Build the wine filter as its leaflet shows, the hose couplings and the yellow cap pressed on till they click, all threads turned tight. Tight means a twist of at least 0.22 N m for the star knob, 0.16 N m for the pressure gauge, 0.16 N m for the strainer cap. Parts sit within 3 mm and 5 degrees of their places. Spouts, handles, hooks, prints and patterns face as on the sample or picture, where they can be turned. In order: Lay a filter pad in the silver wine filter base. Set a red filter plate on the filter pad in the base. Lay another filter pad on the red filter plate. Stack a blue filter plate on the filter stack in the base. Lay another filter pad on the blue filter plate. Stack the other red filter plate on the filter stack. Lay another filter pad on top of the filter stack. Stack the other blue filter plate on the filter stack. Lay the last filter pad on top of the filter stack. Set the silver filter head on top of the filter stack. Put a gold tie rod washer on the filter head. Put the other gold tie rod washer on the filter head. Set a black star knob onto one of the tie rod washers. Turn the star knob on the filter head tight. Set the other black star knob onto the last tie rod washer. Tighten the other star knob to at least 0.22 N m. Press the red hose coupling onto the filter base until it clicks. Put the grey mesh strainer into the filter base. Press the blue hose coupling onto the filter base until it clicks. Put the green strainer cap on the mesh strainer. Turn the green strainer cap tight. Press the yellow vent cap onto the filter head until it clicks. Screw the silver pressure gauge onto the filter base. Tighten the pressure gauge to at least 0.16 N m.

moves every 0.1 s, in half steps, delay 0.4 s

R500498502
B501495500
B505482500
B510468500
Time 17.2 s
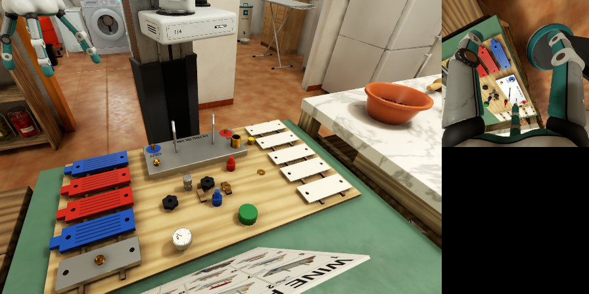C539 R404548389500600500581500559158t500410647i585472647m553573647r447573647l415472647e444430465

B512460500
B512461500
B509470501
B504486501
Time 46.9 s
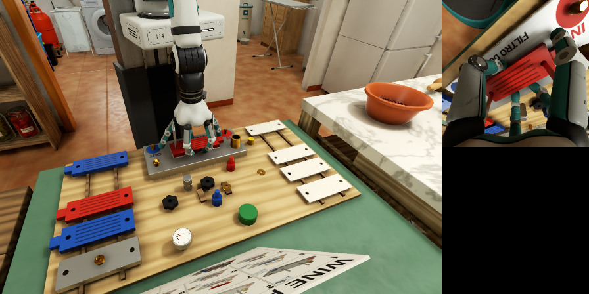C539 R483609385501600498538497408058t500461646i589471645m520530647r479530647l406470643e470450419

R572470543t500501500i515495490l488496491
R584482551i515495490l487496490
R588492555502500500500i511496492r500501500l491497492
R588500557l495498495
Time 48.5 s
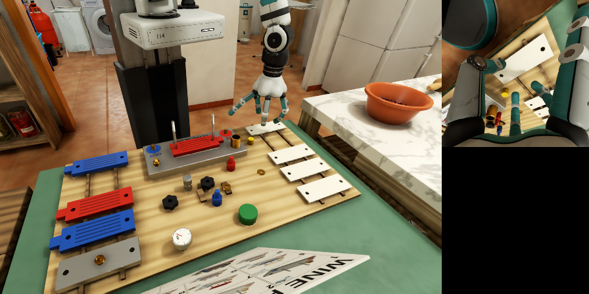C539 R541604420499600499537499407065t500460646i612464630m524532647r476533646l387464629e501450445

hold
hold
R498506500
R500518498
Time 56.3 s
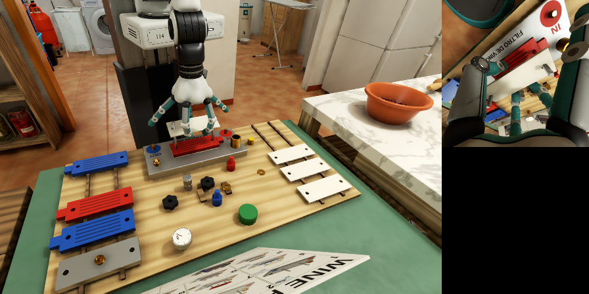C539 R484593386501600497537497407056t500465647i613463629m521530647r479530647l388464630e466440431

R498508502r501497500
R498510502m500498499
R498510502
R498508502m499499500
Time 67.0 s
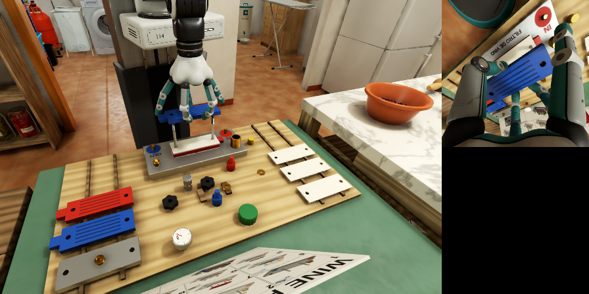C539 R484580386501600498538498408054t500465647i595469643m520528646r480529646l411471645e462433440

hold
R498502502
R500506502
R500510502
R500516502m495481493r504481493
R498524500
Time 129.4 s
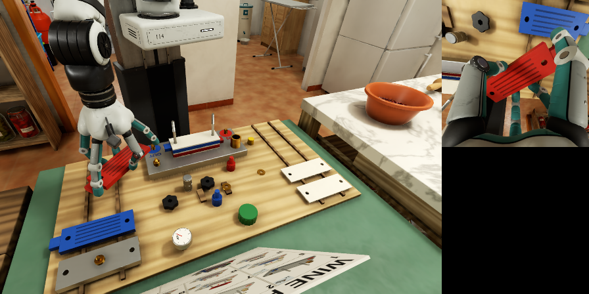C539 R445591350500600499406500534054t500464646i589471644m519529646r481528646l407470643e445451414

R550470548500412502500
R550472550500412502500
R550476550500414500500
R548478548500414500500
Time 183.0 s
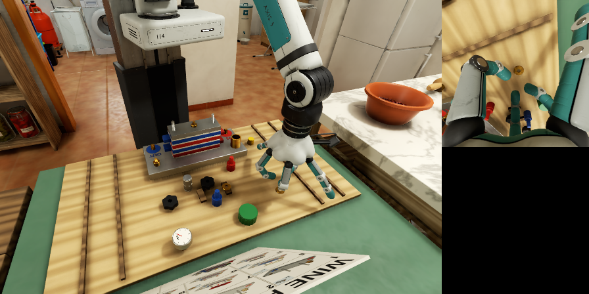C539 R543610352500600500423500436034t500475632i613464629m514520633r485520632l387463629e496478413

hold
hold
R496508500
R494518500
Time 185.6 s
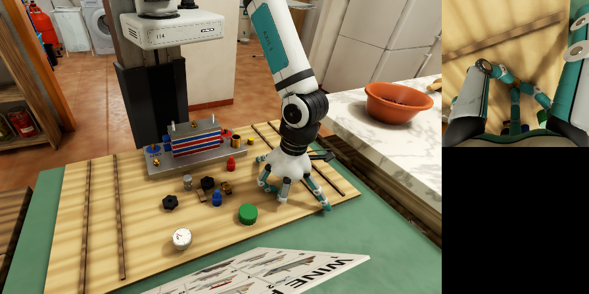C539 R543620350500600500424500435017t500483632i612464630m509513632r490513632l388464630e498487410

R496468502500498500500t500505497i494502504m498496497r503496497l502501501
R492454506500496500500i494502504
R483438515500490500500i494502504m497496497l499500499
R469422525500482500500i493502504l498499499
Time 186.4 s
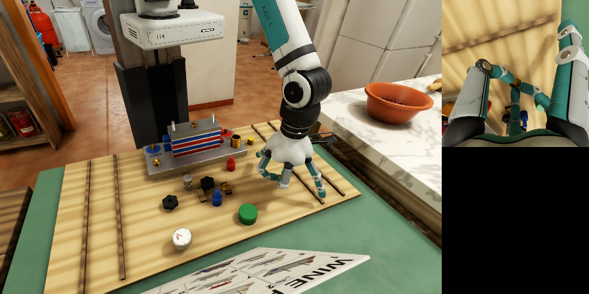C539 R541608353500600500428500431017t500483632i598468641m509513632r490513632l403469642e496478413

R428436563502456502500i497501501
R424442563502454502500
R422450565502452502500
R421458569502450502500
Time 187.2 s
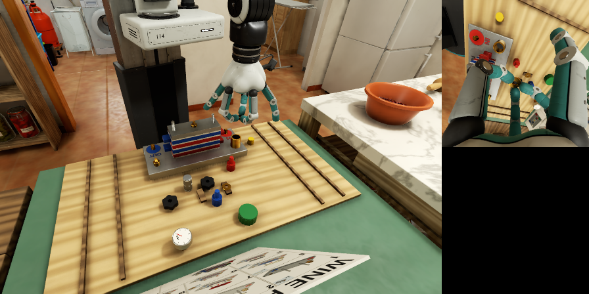C539 R513578378500600499482500402017t500483632i589472645m509513632r490513632l402468641e476441434

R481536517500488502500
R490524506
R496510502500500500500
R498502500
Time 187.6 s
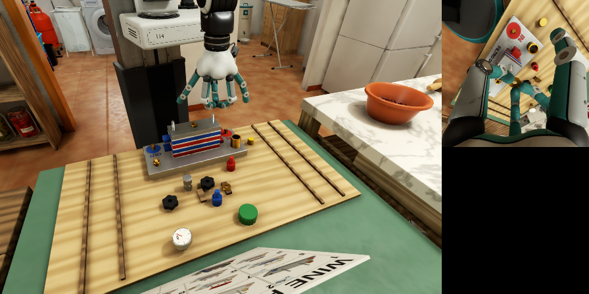C539 R498579391500600500515500401017t500483632i589472645m509513632r490513632l401468641e468434443

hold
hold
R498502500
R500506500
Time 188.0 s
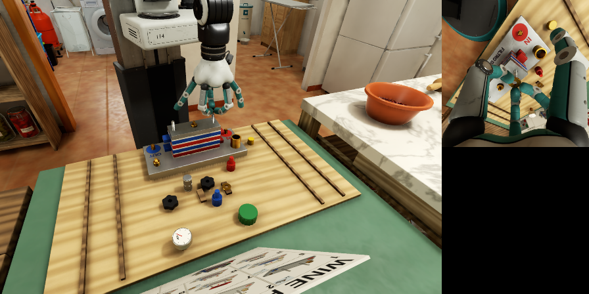C539 R497584392500600500518500402017t500483632i589472645m509513632r490513632l401468641e469435440

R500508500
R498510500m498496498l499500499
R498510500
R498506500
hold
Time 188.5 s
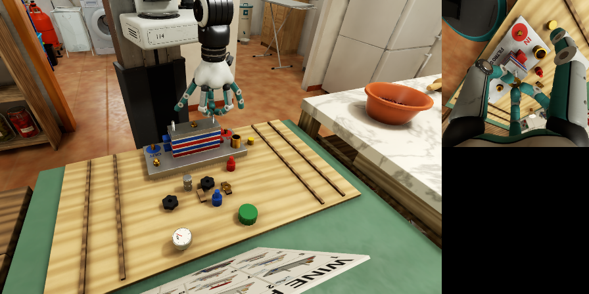C539 R497585392500600500518500402017t500483632i589472645m509513632r490513632l401468641e469436439

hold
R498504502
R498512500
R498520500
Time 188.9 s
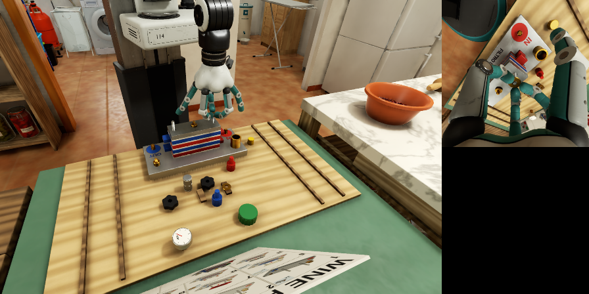C539 R497587391500600500518500402017t500483632i589472645m509513633r490513632l405469643e470437438

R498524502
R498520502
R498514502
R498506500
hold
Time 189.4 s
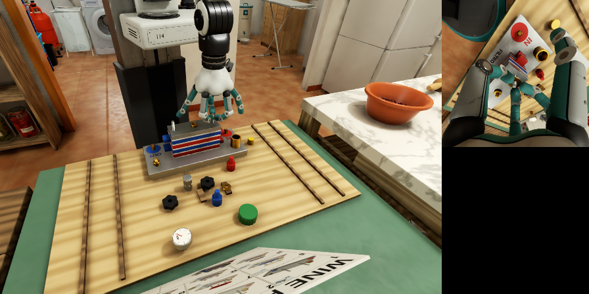C539 R497589391500600500518500402017t500483632i589472645m509513633r490513632l405469643e471439436

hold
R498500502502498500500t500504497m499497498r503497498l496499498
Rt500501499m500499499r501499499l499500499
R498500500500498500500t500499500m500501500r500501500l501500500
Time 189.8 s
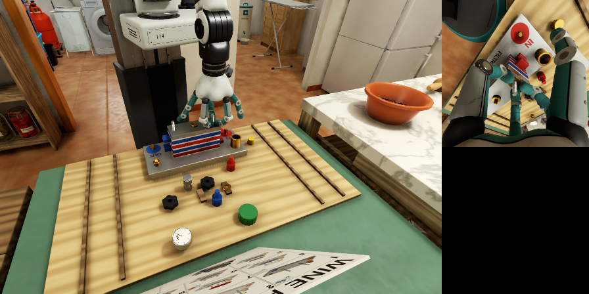C539 R497593391500600500518500402017t500483632i589472645m509513633r490513632l405469643e473440433

R498498500r499501500l502500501
R498494502500502500500t500498500m501501500l503501502
R498488502t500497500i507498497m503503500r498503500l497499499
R498474500t500494500i515495492m505506500r496505500l488496492
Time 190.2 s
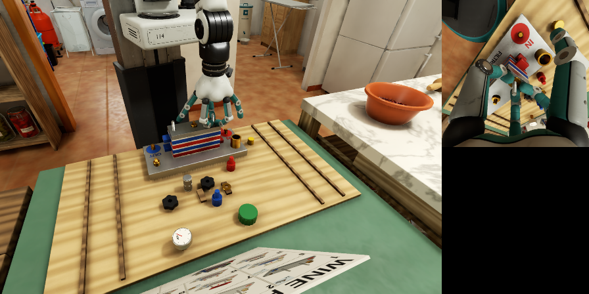C539 R497593391500600500519500402017t500483632i589472645m509513632r490513632l404469642e473441433

R498460500t500494500m505506500r497505500l491497493
R498452496500498498500i514495490l489496491
R501450486500494500500i511496491l491497493
R508468460500484500500l493498494
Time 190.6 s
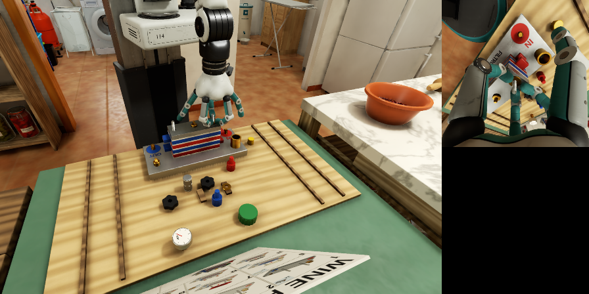C539 R497591392500600500518500402022t500480632i592470643m511515632r488515632l403468642e473440434

R516494435500474500500i505498496
R521522417500468500500l495499495
R522540409500464500500
R521554411500464500500
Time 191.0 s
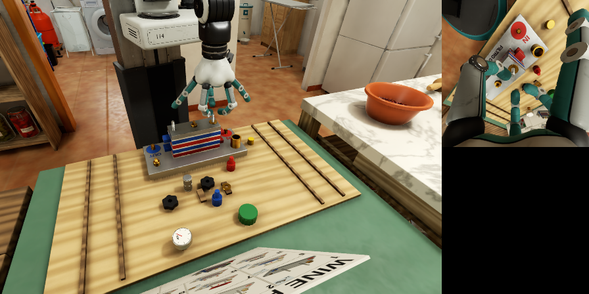C539 R498581389500600500522500402033t500475632i609465632m515520632r486519632l393465635e469435440

R521560417498466500500l498499499
R519564425498470498500
R515566433498474498500
R510560450498480500500
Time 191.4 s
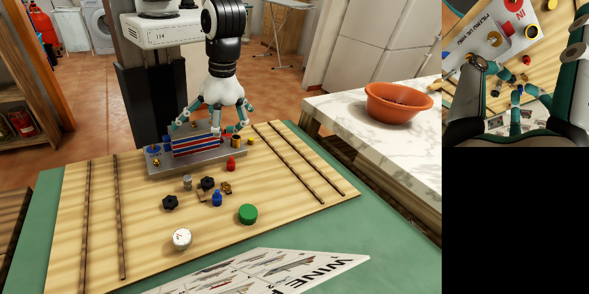C539 R502587370500600501545501411034t500475632i613463629m515520632r486520632l388464630e473443429

R507548468498486500500
R503530486
R502514496498498498500
hold
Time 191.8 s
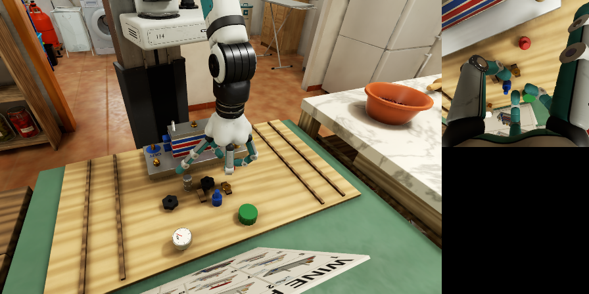C539 R506602354500600501564501423034t500475632i613463629m515520632r486520632l387463629e478459414

R498500502
hold
hold
R498506502500504500500
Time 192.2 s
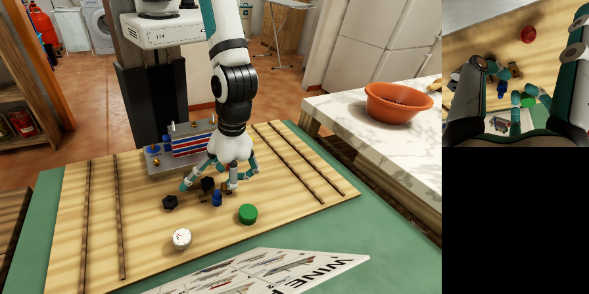C539 R507608351500600500567500426034t500475632i613463629m515520632r486520632l387463629e479466410

R496516502500510500500
R496532502500512500500
R496542502500512500500
R496536502
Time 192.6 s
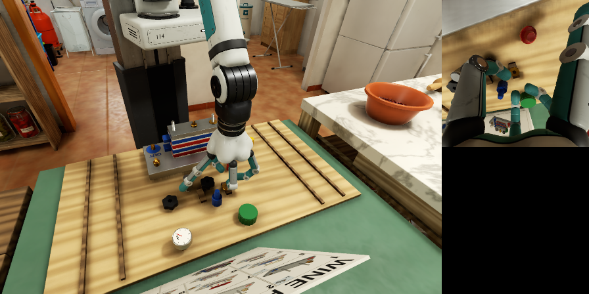C539 R507608351500600500567500426034t500475632i613463629m515520632r486520632l387463629e479466409

R498522502
R498508500
hold
R498498502
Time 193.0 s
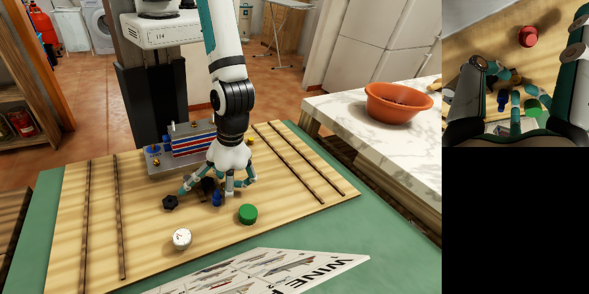C539 R507616352500600501561500420034t500475632i613463629m515520632r486520632l387463629e480471407

hold
hold
hold
Rt500503500m498497500r502498500
Rt500505500m497496500r503496500
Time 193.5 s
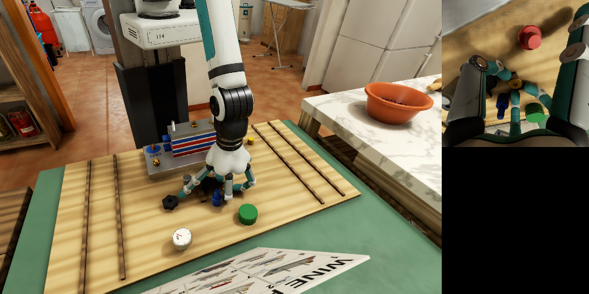C539 R507618352500600500561500420034t500475632i613463629m515520632r486520632l387463629e481473406

hold
Rt500504500m497496500r502496500
Rt500504500m497496500r502496500
Rt500504500m497496500r503496500
Rt500504500m499498500r503497500
Rt500500501m499499499r500501500
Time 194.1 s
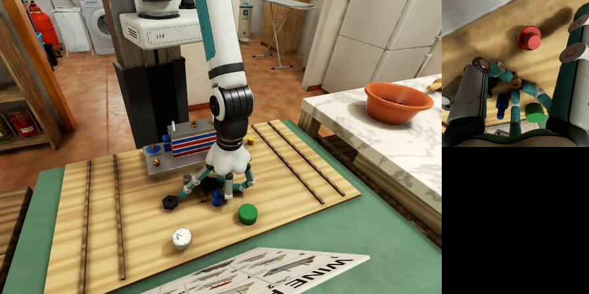C539 R507618352500600500561500420026t500479632i613463629m512517632r488517632l387463629e481473406

Rt500501499m498498498r501499499l501500501
Rt500502497i497501503m497497497r501497497l504501504
R498498500i495502505r502497498l506502505
R498494500t500503498i493502506l507502506
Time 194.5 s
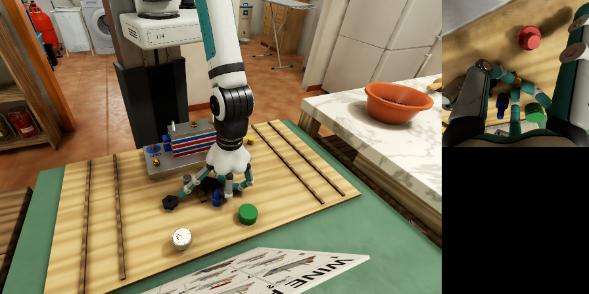C539 R507618352500600500561500420018t500483633i613463629m511514633r490513633l387463629e481473406

R498488500t500504498i493502506l506502505
R498482502i494502505l506502505
R498472502i495502504l506502505
R498458502
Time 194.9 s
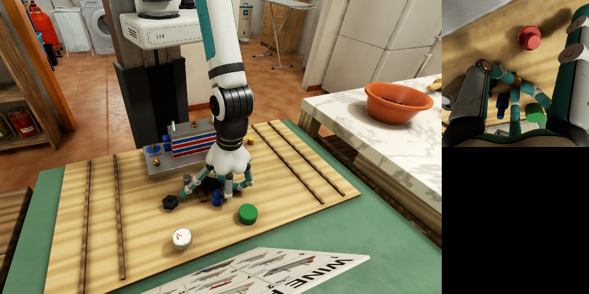C539 R507618352500600500561500420017t500483632i610464632m510513632r490513632l390464632e481473406

R494438504m498497499l501501501
R488420508
R477408517500502500500
R465406527
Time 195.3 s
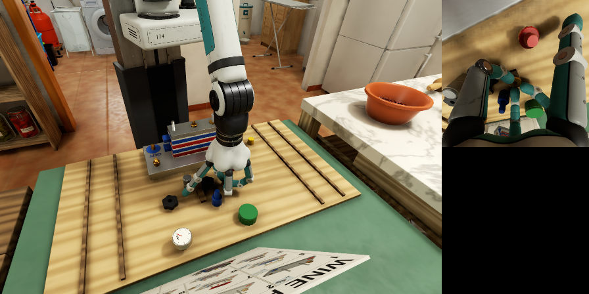C539 R507614352500600500561500420017t500483632i603466638m510513632r490513632l398467638e480470407

R451414538i499500501m498497498r503496497l501500500
R438428548500502500500t500504497m498497497l501500501
R428444557500504502500t500505497m498496497r504496496l501500501
R420462561502504502500r504495496l503501502
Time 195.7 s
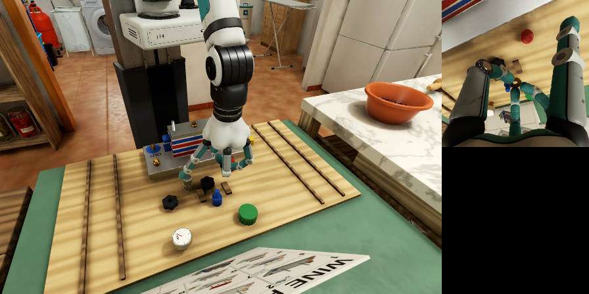C539 R504598354500600500560500420017t500483632i601467639m510513633r490513633l399467639e476458414

R418480563502504500500l501500501
R418496561t500504497m498497498r503496497
R428506555m498498498r503497497
R446514544500502502500l497499498
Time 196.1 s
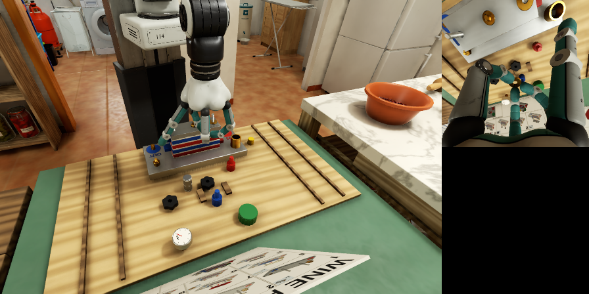C539 R491582364500600499559499419017t500483632i599468640m510513633r490513633l399467640e467443427

R465516529
R482512513
R492508504
hold
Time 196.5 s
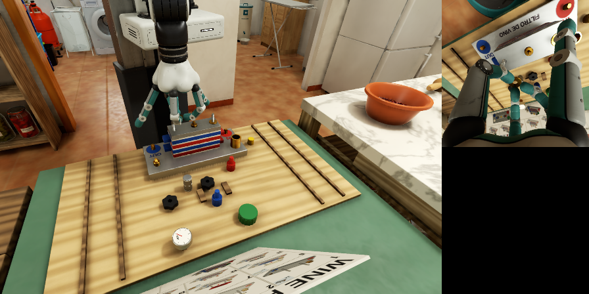C539 R475580377501600500557499418017t500483633i599468641m510513633r490513632l402468642e459436435

hold
hold
R500500500
R500504500500502500500
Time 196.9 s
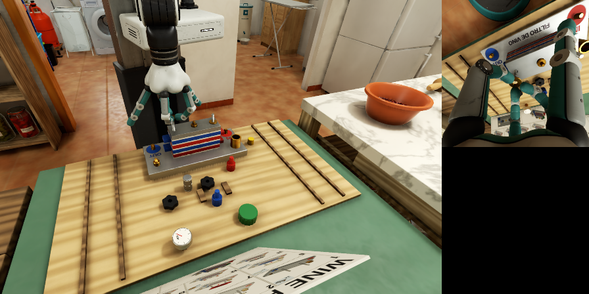C539 R470584381500600500557500418017t500483632i599468641m510513633r490513632l400468640e457436435

R500508502
R500512502
R498510502
R498506500
R498502502500500498500
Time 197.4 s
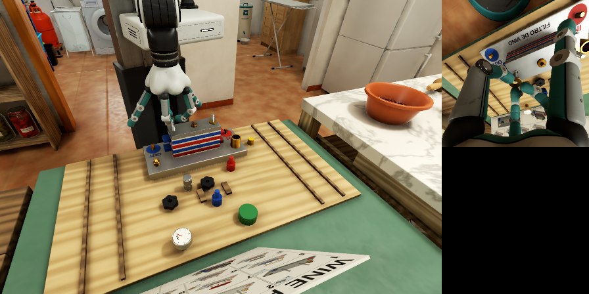C539 R470584381500600500556500417017t500483632i599468641m510513633r490513632l400467640e457436435

hold
hold
hold
R500504500
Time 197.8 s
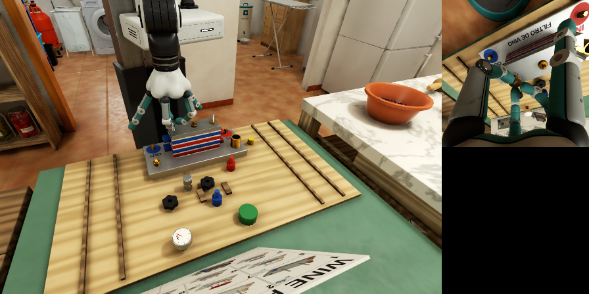C539 R470587381500600500556500417017t500483632i599468641m510513633r490513632l400467640e458437433

R500510500
R498520500
R498526502
R500522502
R500512500
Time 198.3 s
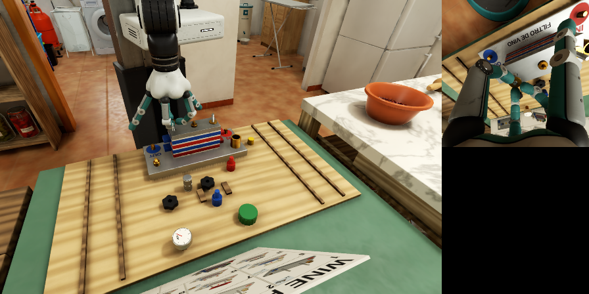C539 R470587381500600500556500417017t500483632i599468641m510513633r490513632l400467640e458437432

R500504500
Rm499498499r503496497
hold
hold
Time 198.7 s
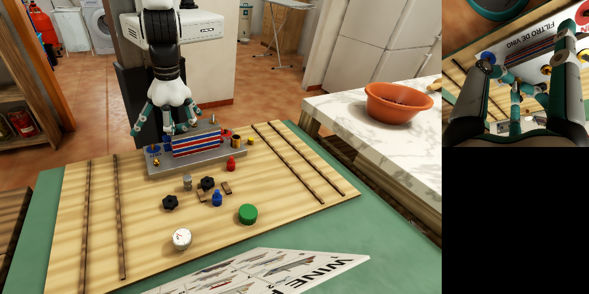C539 R470592381500600500556500417017t500483632i599468641m510513633r490513632l400467640e459440428

R498500502500498500500t500502499m500499500r501498499
Rt500501500i501500500m500501500r501500500
Rt500499500r500501500
R500496502m501501500r499501500
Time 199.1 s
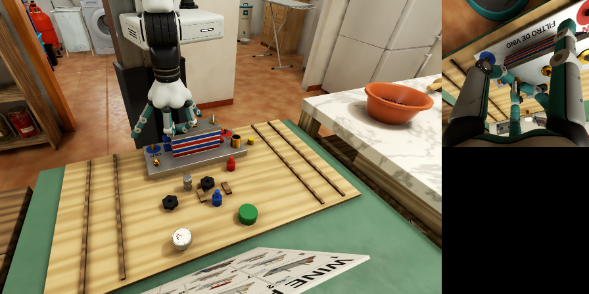C539 R470593380500600500556500417017t500483632i599468641m510513633r490513632l400467640e459440428

R500492502t500498500m501501500r499501500
R498486502500502500500t500495500i506498496m503504500r497504500l494498496
R498472502t500493500i510497493m505506500r496506500
R498462502i509497493m504505500
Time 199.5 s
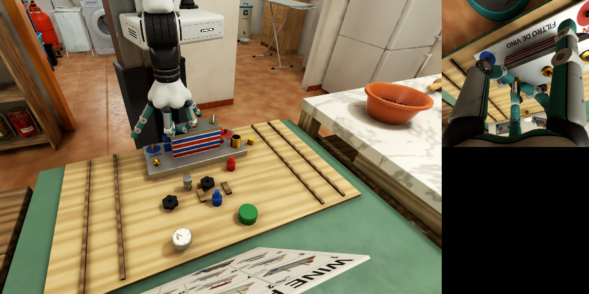C539 R470593380500600500557500418017t500483632i599468641m509514633r490513633l400467640e459441428

R498468502l492497493
R498480500i504499496
R498490498i504499496l493498494
R498496500l493498494
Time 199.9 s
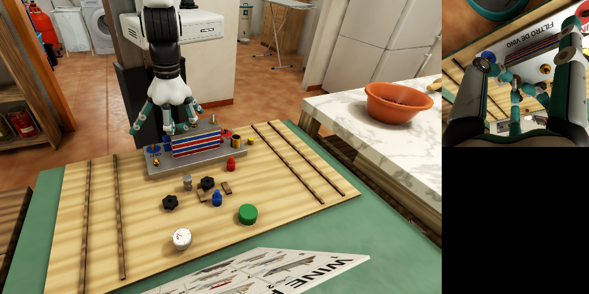C539 R470590381500600500556500417027t500478632i604466637m512517633r487517632l397467638e458439430

Ri502499498l496499496
hold
Ri504499496m500501500r500501500
Rt500493506i501500499m505507506r495507506l501500500
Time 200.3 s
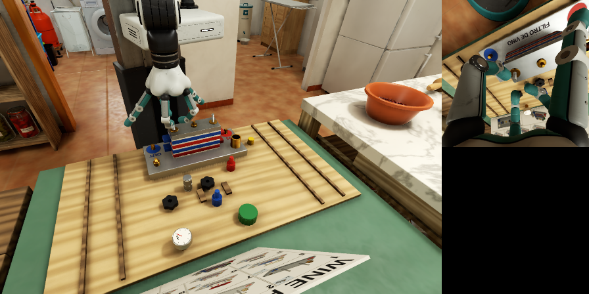C539 R470585380500600500556500417033t500475632i608465633m515520633r485520633l392465633e457436434

Rt500474515i492503505m516523515r484523515l508503506
Rt500451515i483505510m527537515r473537515l517506510
Rt500450508i482506510m531543507r469543507l518506510
Rt500463499i487504506m523531499r477532499l514504506
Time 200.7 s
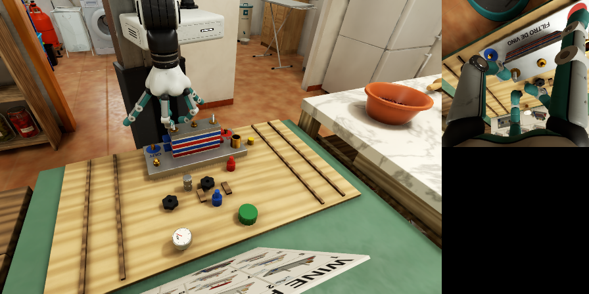C539 R470585380500600500556500417034t500475632i608465634m515520633r485520633l391465633e457436434

hold
hold
Rm502502499
Rt500505500i497501500m499499500r500499500l502501500
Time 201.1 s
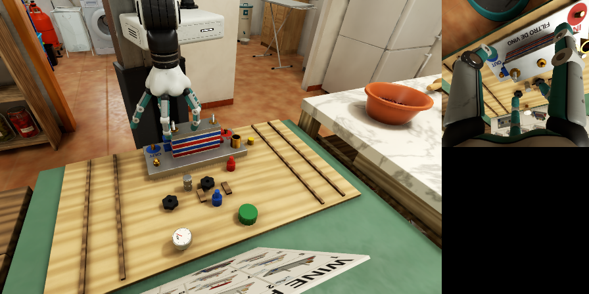C539 R470585380500600500556500417124t500428650i592470644m541556650r459556650l408470644e457436434

R498494502t500509500i494502500m497496500r503496500l505502500
R498488500t500511500i492503500m495493500r505493500l508503500
R500474494500502500500t500509500i491503500m494492500r506492500l509503500
R501462484500504500500t500506500i491503500m494492500r506492500l510503500
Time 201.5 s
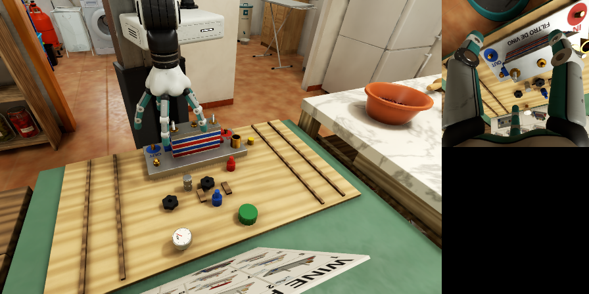C539 R470585380500600500556500417158t500411647i586472647m552572647r447573647l414472646e457436434

R500472460500510500500t500505500i490503500m494492500r506492500l510503500
R502494436500516500500t500504500i490503500m494492500r506492500l510503500
R505522418500520500500t500505500i490503500m494491500r506492500l510503500
R505542410500522500500t500506500i490503500m494491500r506492500l510504500
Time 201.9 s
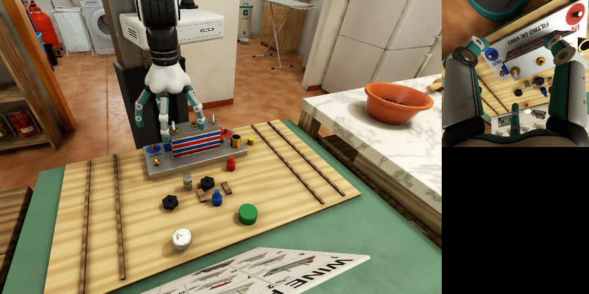C539 R470582380500600500555500417142t500423647i577475647m547565647r453565647l423475647e457435436

R505556412500522500500t500507500i490503500m493491500r506491500l511504500
R503562416498520500500t500507500i489503500m493491500r506491500l511504500
R503564422498520500500t500508500i489504500m493491500r506491500l511503500
R503562428498518500500t500508500i489504500m493491500r507491500l511503500
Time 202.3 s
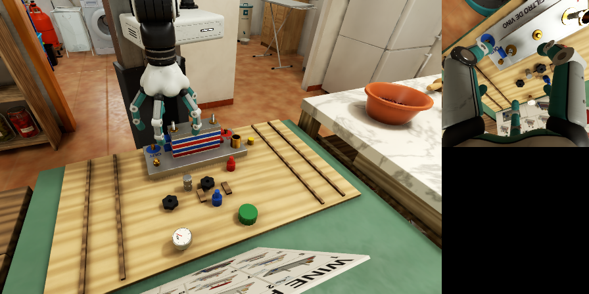C539 R471581367500600500546500411122t500429647i565479647m540555647r460555647l436479647e457439429

R504552444498514500500t500508500i489504500m493491500r507491500l511503500
R502540460498510498500t500508500i489503500m493491500r507491500l511504500
R501524476498506498500t500509499i489503499m493491499r507491499l511504499
R500510490498504500500t500510499i489504499m493490499r507490499l511504499
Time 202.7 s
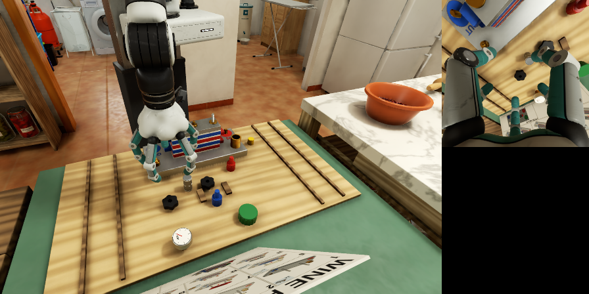C539 R472594348500600501531501405098t500438647i552483647m532544647r467545647l449483647e460454412

R500502498t500511500i493502500m497495500r507491500l505502500
Rt500511500i496502500m497496500r503496500l504501500
Rt500511500i496501500m498497500r503496500l504501500
Rt500505500i499500500m500499500r501499500l501500500
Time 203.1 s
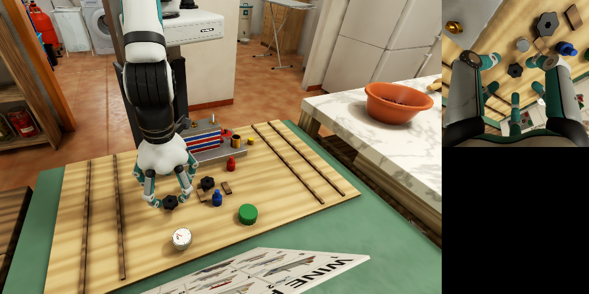C539 R473604338500600501523501403073t500449647i539487647m523533647r475534647l462488647e460465404

Rt500511496i483506493m490485493r511484493l517505494
Rt500501500i499500500m499499500r500499500l501500500
Rt500502501i502500501r498502501l499500501
R500498504t500512495i486504493m491489493r508489493l514505493
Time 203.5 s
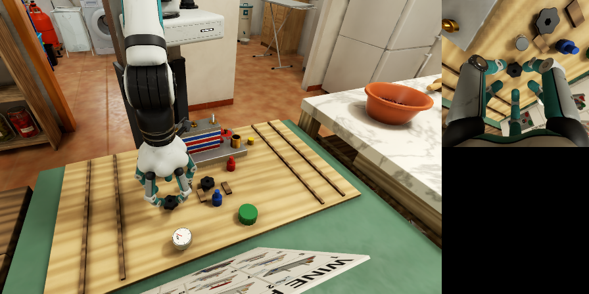C539 R473604337500600500522500403052t500463647i532490647m519526647r481526647l469490646e460465404

Rt500500501i502499501m502503501r498503501l497499501
Rt500497501
Rt500494503
hold
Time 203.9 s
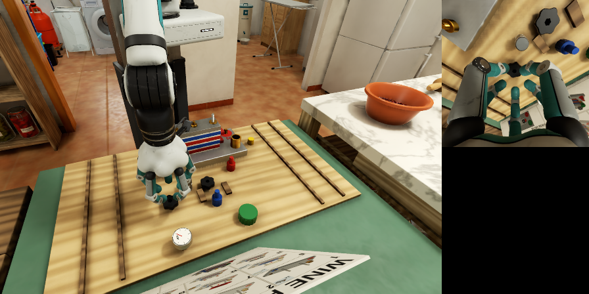C539 R473604337500600500522500403041t500468646i526491645m516522645r484522646l474491645e460465404

R498502500
R498510500
R496524500
R496540500
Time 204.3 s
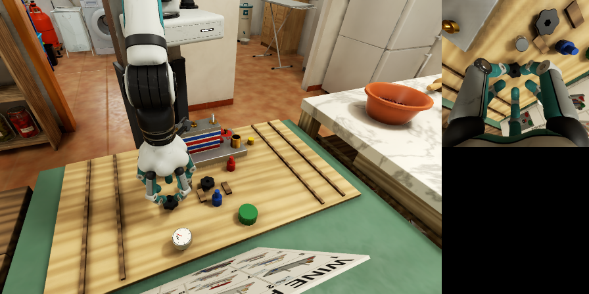C539 R473604338500600500522500403043t500470646i527491646m517524646r483523646l473491646e461465404

R498542502
R498528500
R498514502
hold
